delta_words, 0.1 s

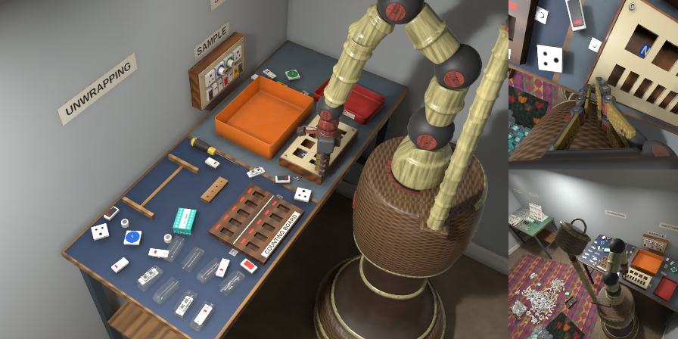R 227 1411 1253, 0 100 0, 12 0 99, 8. Base. Camera 1474, 0 75 66, 100 0 0

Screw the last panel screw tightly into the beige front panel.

R up 1 away 1 tipaway 0 open 15 B500500500
